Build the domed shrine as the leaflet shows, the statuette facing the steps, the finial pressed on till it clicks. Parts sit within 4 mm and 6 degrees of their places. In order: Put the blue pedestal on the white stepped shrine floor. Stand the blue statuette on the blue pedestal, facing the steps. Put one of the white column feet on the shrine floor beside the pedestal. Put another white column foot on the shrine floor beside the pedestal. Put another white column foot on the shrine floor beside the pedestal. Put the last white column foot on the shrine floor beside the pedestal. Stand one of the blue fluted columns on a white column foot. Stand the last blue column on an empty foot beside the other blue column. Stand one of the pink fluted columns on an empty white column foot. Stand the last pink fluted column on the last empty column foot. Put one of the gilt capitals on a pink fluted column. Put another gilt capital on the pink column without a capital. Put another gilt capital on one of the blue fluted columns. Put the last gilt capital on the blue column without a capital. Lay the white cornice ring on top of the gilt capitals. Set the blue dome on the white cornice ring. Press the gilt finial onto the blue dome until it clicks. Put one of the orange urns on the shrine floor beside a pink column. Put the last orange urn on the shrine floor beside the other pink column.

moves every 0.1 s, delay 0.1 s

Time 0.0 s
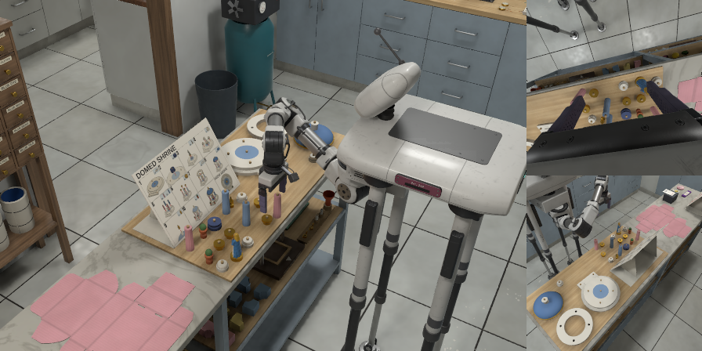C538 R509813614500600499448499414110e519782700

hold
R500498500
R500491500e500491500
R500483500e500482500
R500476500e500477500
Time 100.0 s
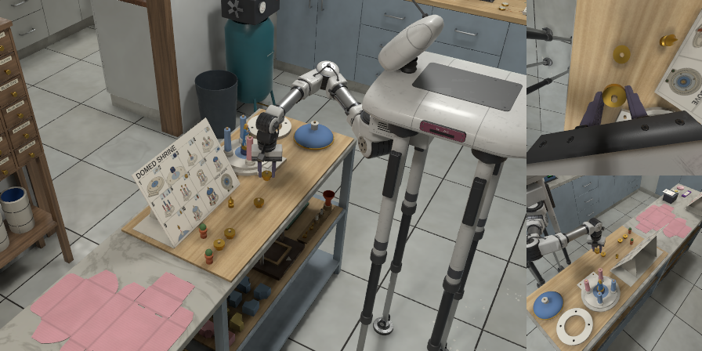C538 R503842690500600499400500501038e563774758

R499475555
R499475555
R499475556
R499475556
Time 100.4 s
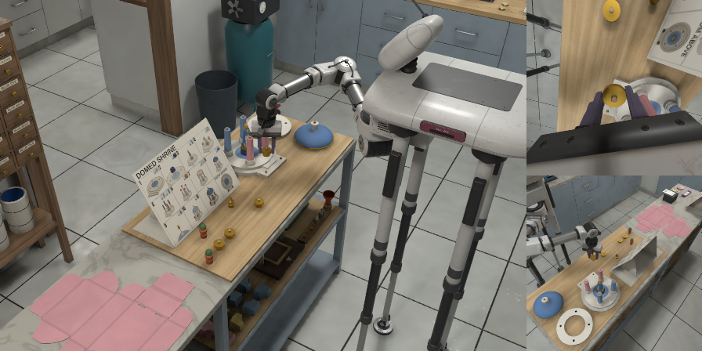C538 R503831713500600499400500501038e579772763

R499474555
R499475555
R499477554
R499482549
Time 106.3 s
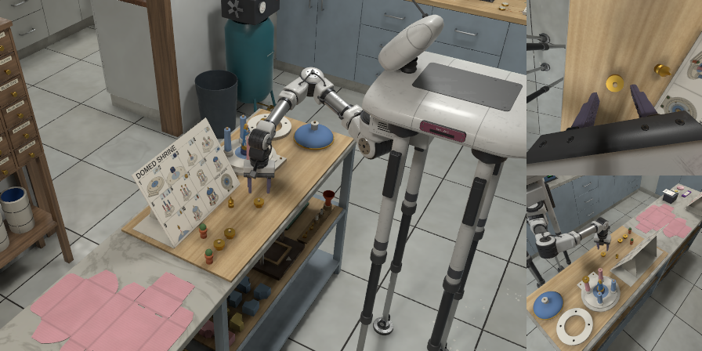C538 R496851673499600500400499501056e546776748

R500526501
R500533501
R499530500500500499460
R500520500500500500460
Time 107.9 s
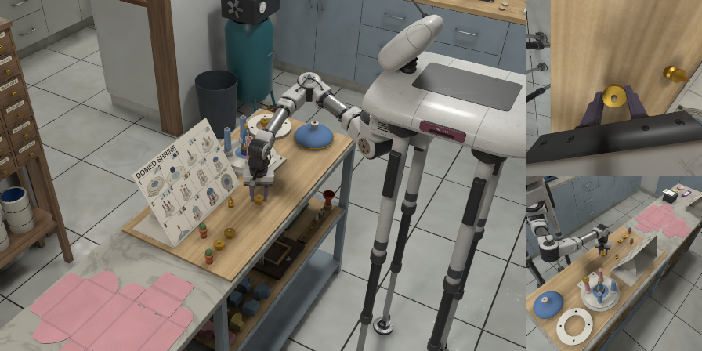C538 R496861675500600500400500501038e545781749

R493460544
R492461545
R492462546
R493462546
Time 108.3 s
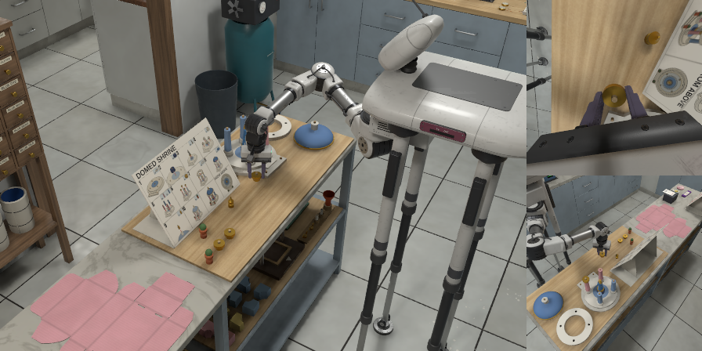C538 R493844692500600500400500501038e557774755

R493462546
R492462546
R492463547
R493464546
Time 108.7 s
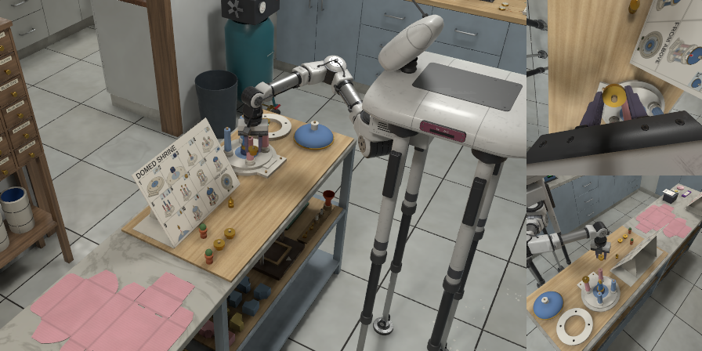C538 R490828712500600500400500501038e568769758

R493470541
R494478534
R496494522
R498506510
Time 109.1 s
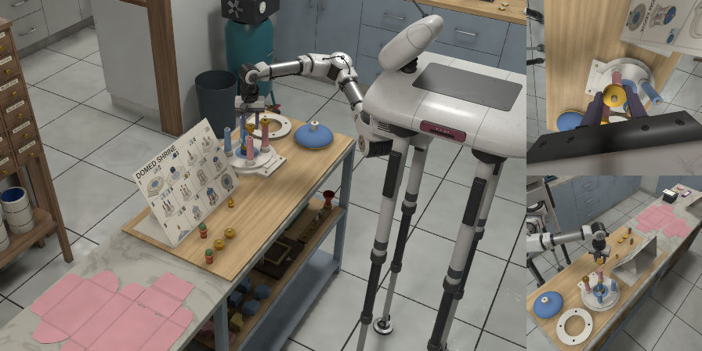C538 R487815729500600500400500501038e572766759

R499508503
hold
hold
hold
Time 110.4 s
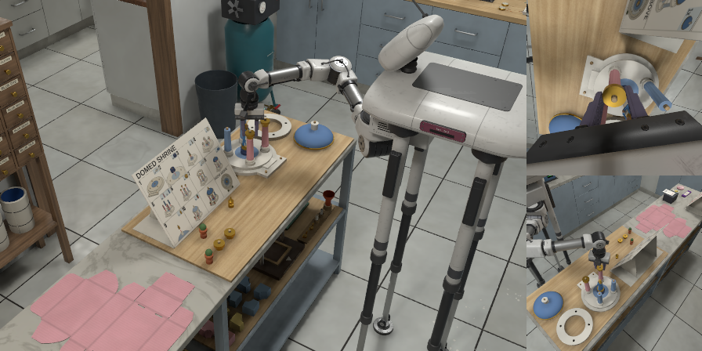C538 R487827732500600500400500501038e572771761

hold
hold
R500502500500500500518
hold
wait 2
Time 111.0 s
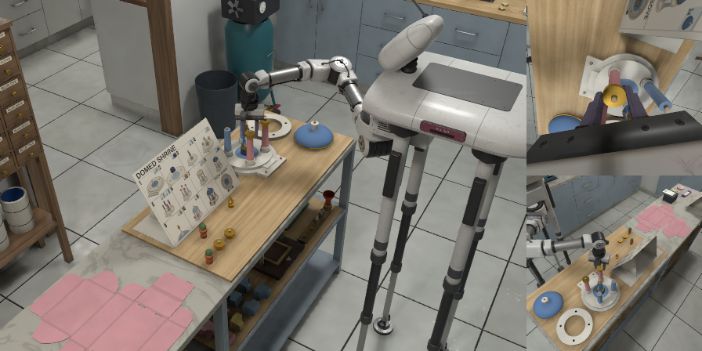C538 R487827732500600500400500501041e573771761

hold
hold
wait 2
R500489497
R499480491
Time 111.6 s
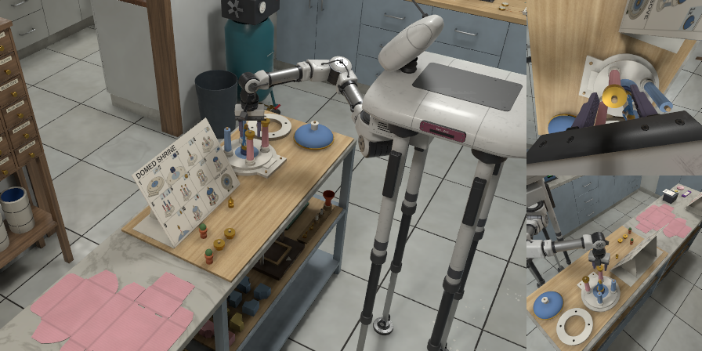C538 R487828732500600500400500501056e573771761

R495482473
R492493455
R490505443
R490512440
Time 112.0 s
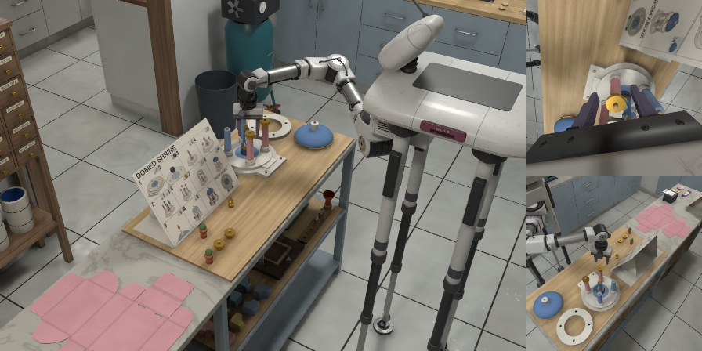C538 R485822721500600500400500501056e568768758

R490515439
R490516440
R490517439
R490518439
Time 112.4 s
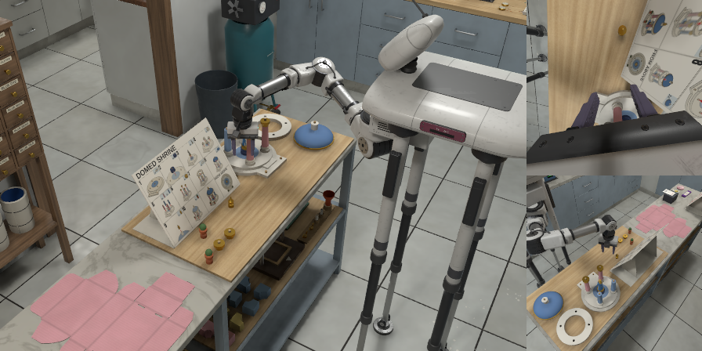C538 R481827695500600500400500501056e553768750

R490517439
R490517440
R490517440
R489517439
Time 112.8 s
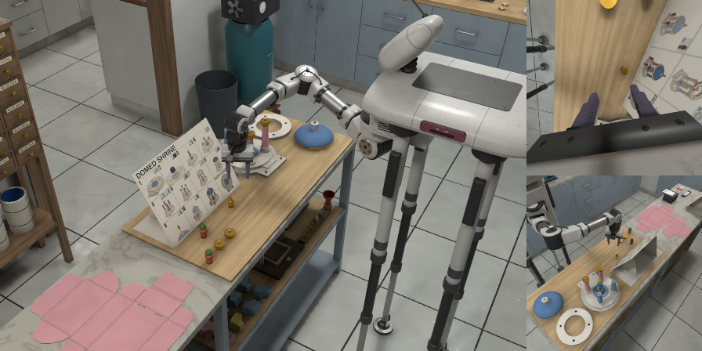C538 R477835669500600501400500501056e537770737

R490517440
R490518441
R491519447
R492519455
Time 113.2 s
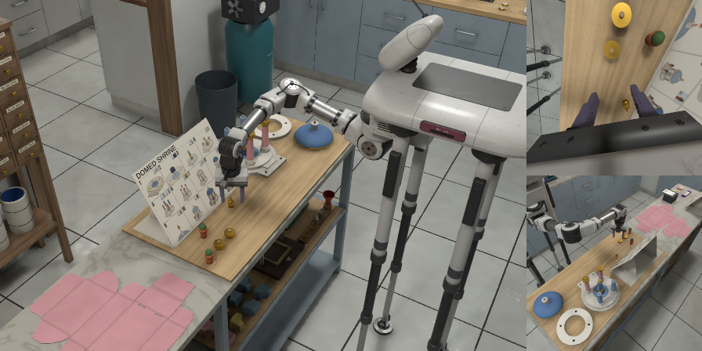C538 R473842644500600501400500501056e523774719

R495518471
R498518487
R499511497
hold
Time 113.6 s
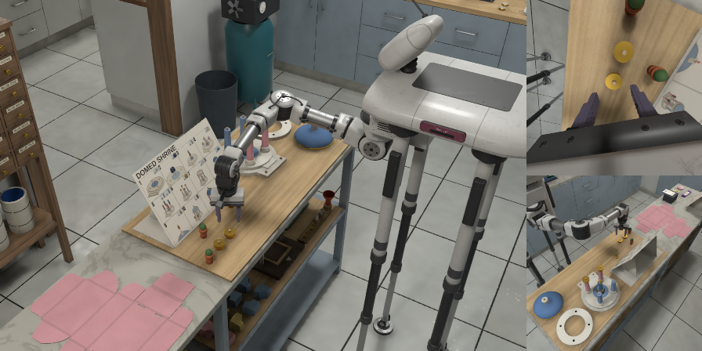C538 R471850631500600501400500501056e516779708

R500500500
hold
hold
R501514501
R502527501
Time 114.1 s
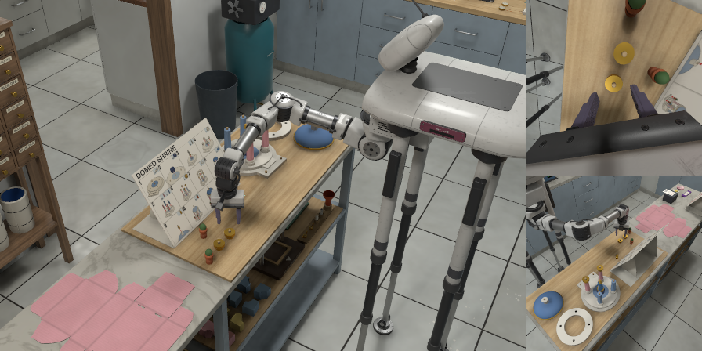C538 R470851630500600500400500501056e516780708

R502534500
R501531500499500500460
R500521500500500500460
R500510500500500500460
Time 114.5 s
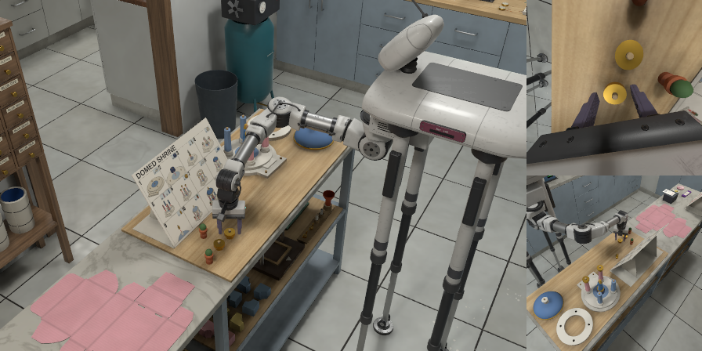C538 R471865631500600500400500501056e515786708

R500503500
hold
R500500500
hold
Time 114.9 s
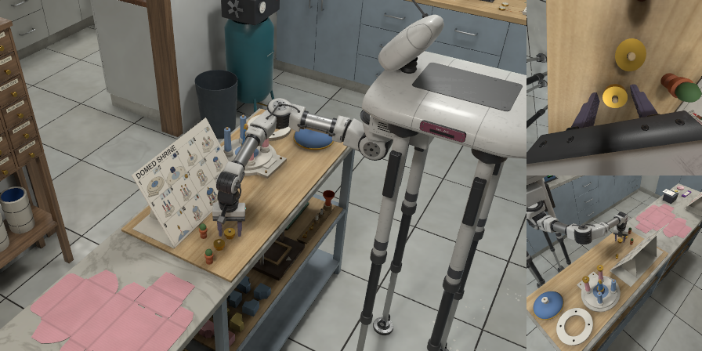C538 R471866631500600500400500501056e515787708

R500500500500500500460
R500500500500500500461
hold
hold
R501490504
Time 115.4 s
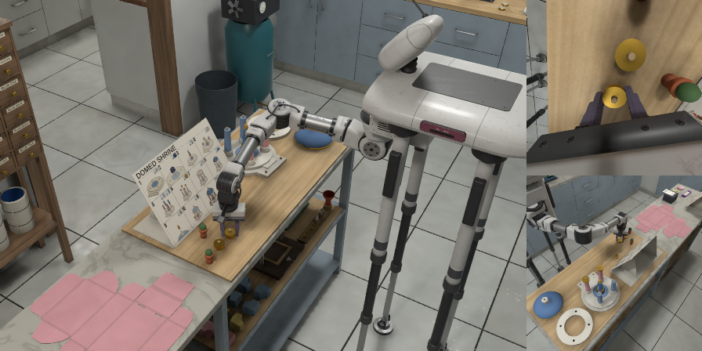C538 R471866631500600500400500501038e515787708

R503480511
R506473527
R511473543
R513474553
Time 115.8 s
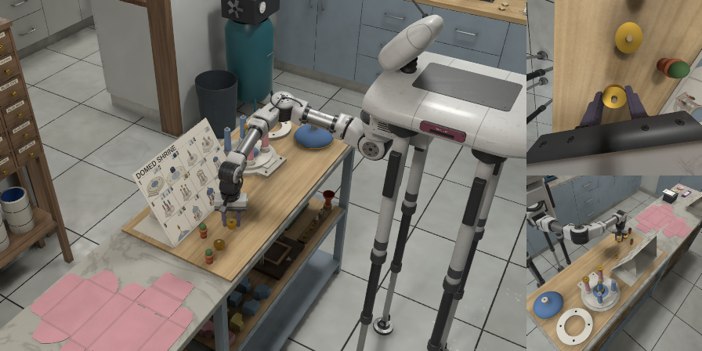C538 R473858638500600500400500501038e518783713

R513476556
R513477556
R512477556
R510477556
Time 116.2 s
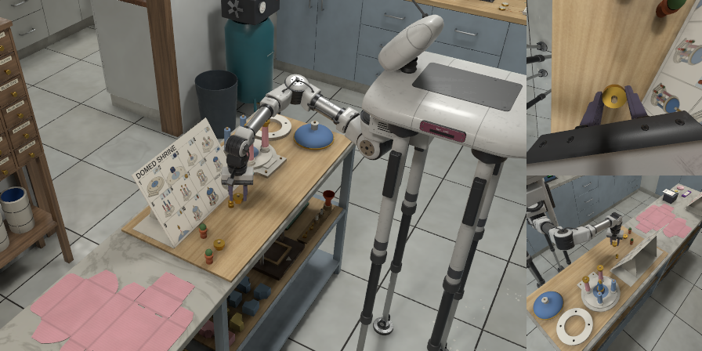C538 R478848662500600500400500501038e530776732

R507477556
R504477557
R500477557
R496477557
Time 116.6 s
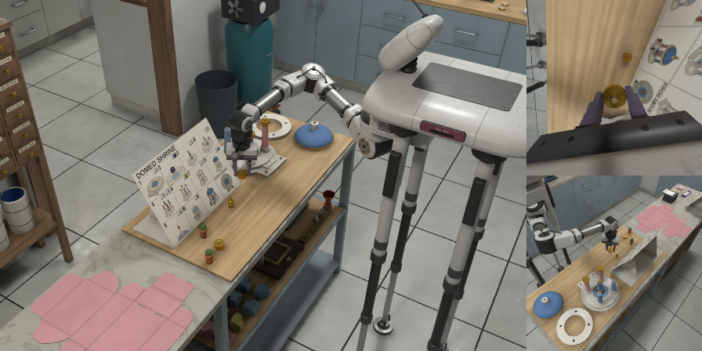C538 R481838686500600500400500501038e546771746

R492477556
R489477555
R486477555
R483478555
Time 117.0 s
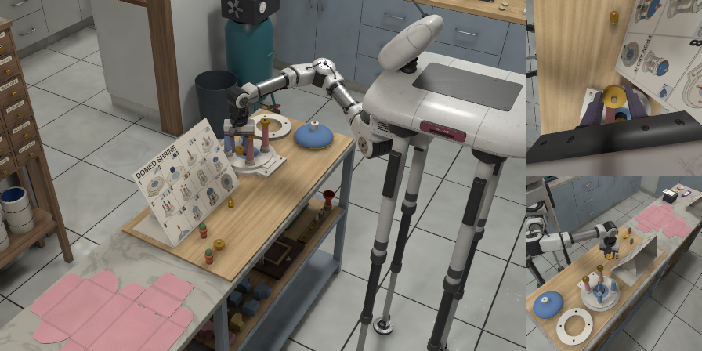C538 R477828710500600499400500501038e556769753

R481478554
R480479553
R480480552
R482484548
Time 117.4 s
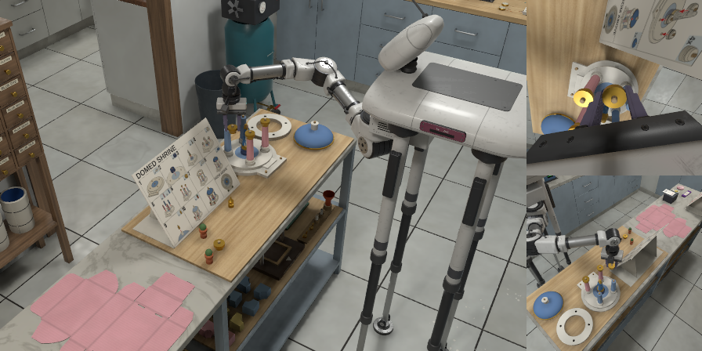C538 R469819732501600499400501501038e557768753

R485490540501500501500
R490501524
R495509511
R498508503
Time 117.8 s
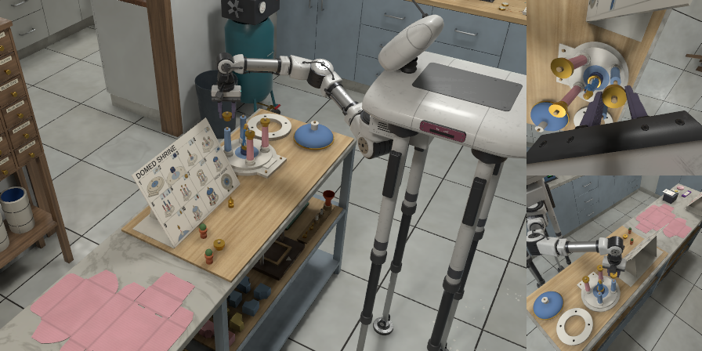C538 R464816747500600500400500501038e554769751

hold
R500501499
hold
hold
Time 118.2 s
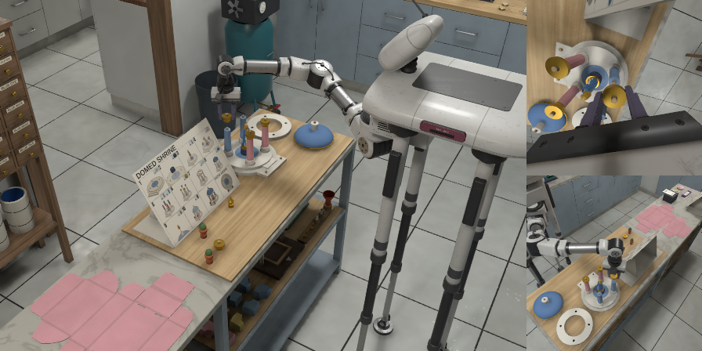C538 R464818747500600500400500501038e554770752

hold
R500510499
R500520499
R500522500
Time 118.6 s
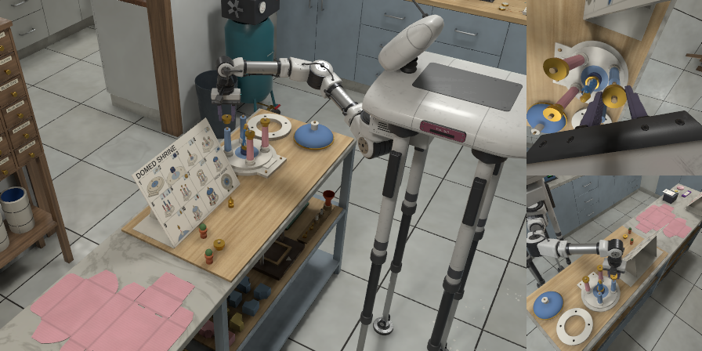C538 R464821747500600500400500501038e554771752

R500517500
R500513500
R500510500
R500506500
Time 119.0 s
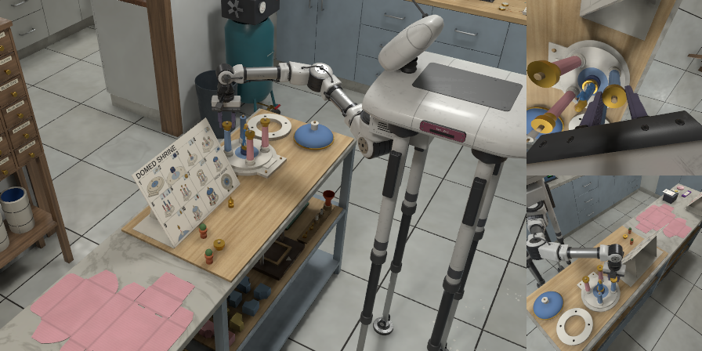C538 R463828747500600500400500501038e554775753

hold
hold
R500503500500500500518
hold
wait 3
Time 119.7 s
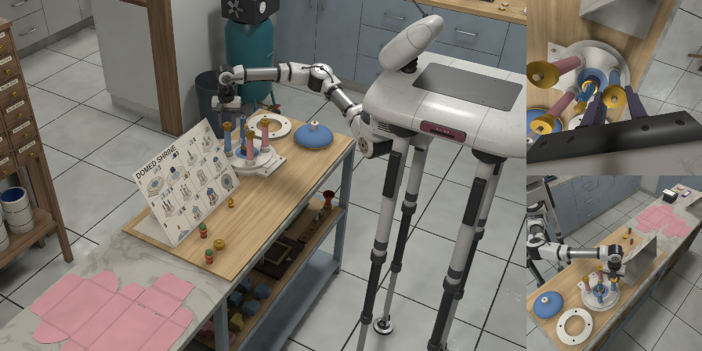C538 R464828747500600500400500501041e554775753

hold
hold
hold
hold
R501488496500499500500
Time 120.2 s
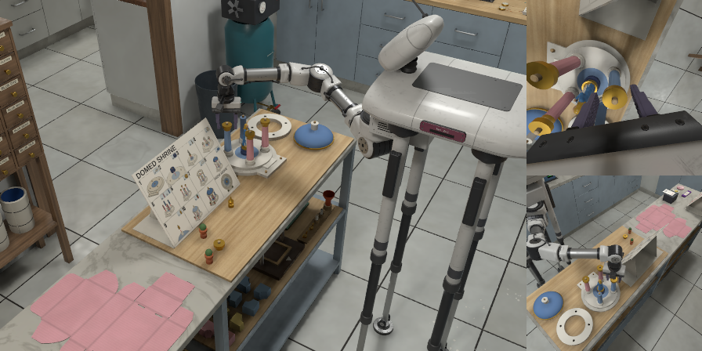C538 R464829747500600500400500501056e554775754

R503477489500498500500
R507475470500496500500
R512481452500494500500
R516488440500493500500
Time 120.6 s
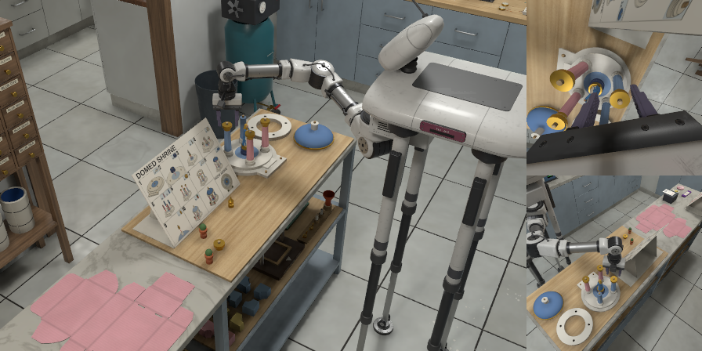C538 R466821738500600500400500497056e555771753

R517493437500493499500
R516497435499493499500
R514500435499493500500
R512503435500493500500
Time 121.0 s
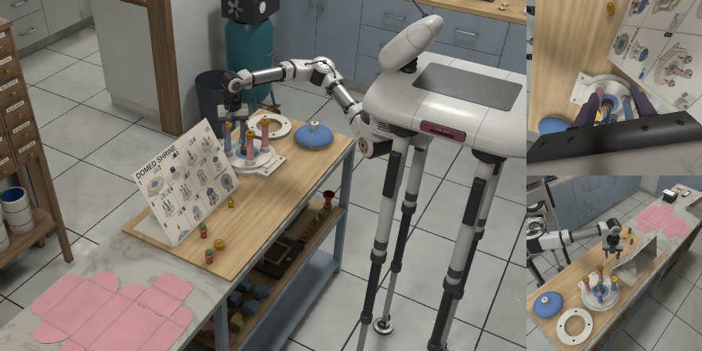C538 R472818711500600500401500487056e555767751

R509505434500493499500
R505507434499493499500
R502510435499493500500e469507477
R498513436500493500500e464516474
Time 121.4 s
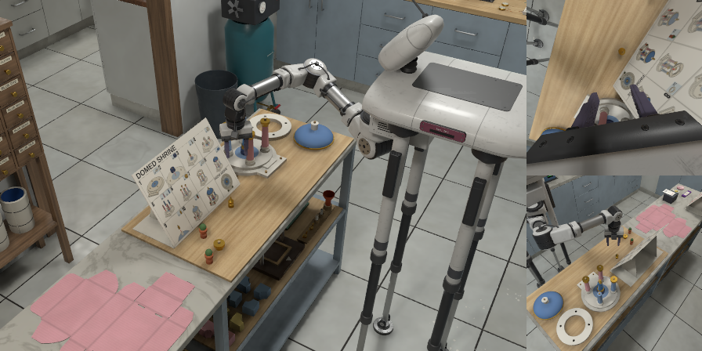C538 R476820684500600500403500477056e546765744

R494515436500493500500
R490517437499493500500
R488519438499493500500
R485521439500493500500
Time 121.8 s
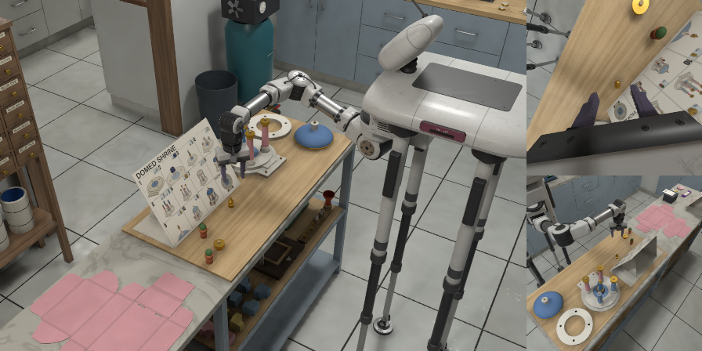C538 R473827657500600500406500467056e531771730

R483522440500493501500
R483525441499493501500
R483527444499494501500
R485530450499494500500
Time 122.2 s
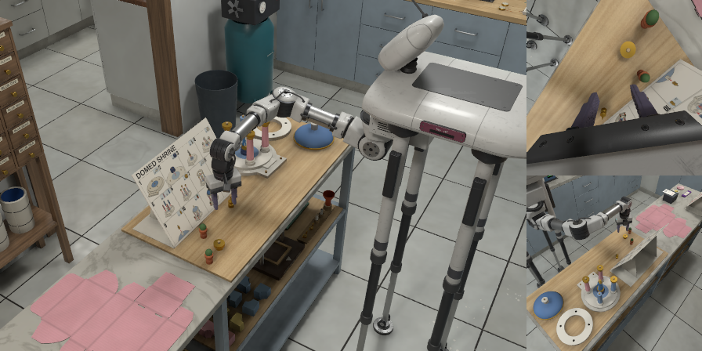C538 R467837631500600500409500458056e518776710

R487530459500494501500
R492528475500496501500
R496523490
R498514499
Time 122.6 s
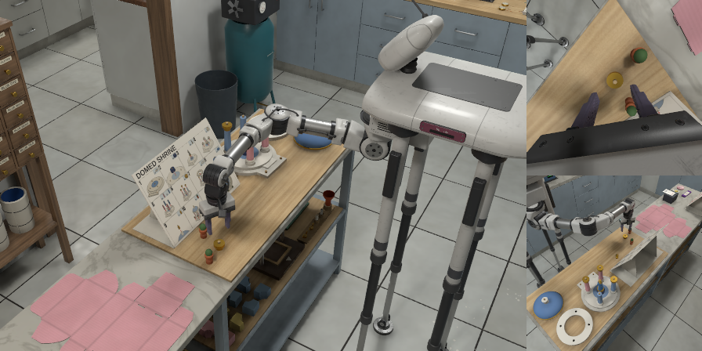C538 R463849617500600500413501452056e512784693

R499505500
hold
hold
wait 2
R500500500500499500500
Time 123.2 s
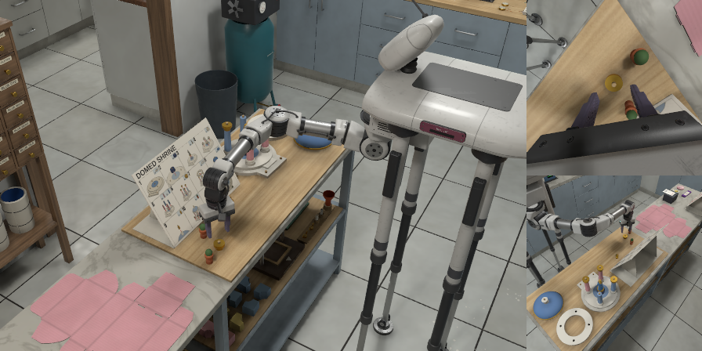C538 R462851616500600500413500452056e512786693

R500507500
R501520501
R501531501
R501534501
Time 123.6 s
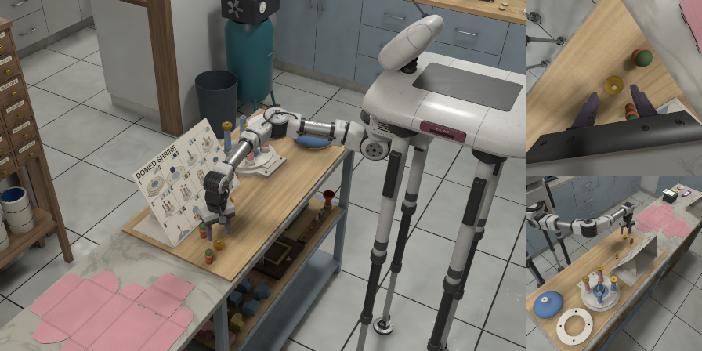C538 R463857617500600500413500451056e511788693

R500527500500500500460
R500516500500500500460
R500506500500500500460
hold
